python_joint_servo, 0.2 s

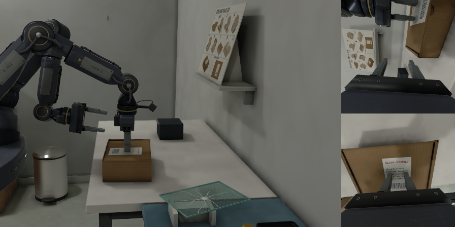R joints -37 55 -39 75 13 62 8, 560 -96 91, 0 0 -100, -7 -100 0, 34. L joints -25 47 2 140 23 -87 -109, 471 63 143, 98 -10 -15, -14 2 -99, 60. Torso joints 469. Base. Camera 516 -1346 496, 15 96 -22, 99 -15 3
right.servo_j([-0.639, 0.952, -0.687, 1.304, 0.226, 1.087, 0.131])
right.gripper.move(0.034)
left.servo_j([-0.432, 0.827, 0.033, 2.435, 0.410, -1.522, -1.899])
left.gripper.move(0.060)
torso.move(0.469)
base.move(0.000, 0.000, 0.000)

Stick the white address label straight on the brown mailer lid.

right.servo_j([-0.699, 0.882, -0.702, 1.409, 0.207, 1.064, 0.148])
left.servo_j([-0.377, 0.753, -0.023, 2.481, 0.313, -1.486, -1.883])
